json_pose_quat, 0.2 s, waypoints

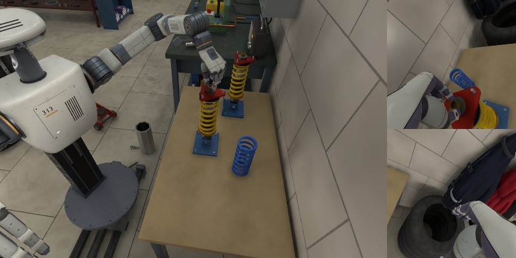R 547 -302 494, 0 0 -100, 100 0 0, 96, tips 15 -12 123, 21 106 124, 4 106 125, -13 107 122, -28 104 102. L 539 370 353, 0 1 -100, -94 33 0, 4, tips 15 -33 124, 16 -61 126, 6 -44 66, -10 -41 58, -21 -41 53. Base. Camera 838 -258 840, -35 59 -73, 86 52 0
{"right": {"position": [0.547, -0.302, 0.494], "rotation": [0.000, -0.707, -0.707, 0.000], "gripper": 0.096, "thumb": [0.015, -0.012, 0.123], "index": [0.021, 0.106, 0.124], "middle": [0.004, 0.106, 0.125], "ring": [-0.013, 0.107, 0.122], "little": [-0.028, 0.104, 0.102]}, "left": {"position": [0.539, 0.370, 0.353], "rotation": [0.003, -0.580, 0.815, 0.005], "gripper": 0.004, "thumb": [0.015, -0.033, 0.124], "index": [0.016, -0.061, 0.126], "middle": [0.006, -0.044, 0.066], "ring": [-0.010, -0.041, 0.058], "little": [-0.021, -0.041, 0.053]}, "base": [0.000, 0.000, 0.000]}

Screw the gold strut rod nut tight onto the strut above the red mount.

{"right": {"position": [0.546, -0.303, 0.494]}, "left": {"position": [0.538, 0.369, 0.354], "rotation": [0.000, -0.349, 0.937, 0.000], "gripper": 0.000, "thumb": [0.017, -0.053, 0.116], "index": [0.020, -0.037, 0.116], "middle": [0.006, -0.044, 0.064], "ring": [-0.010, -0.042, 0.056], "little": [-0.021, -0.041, 0.052]}}
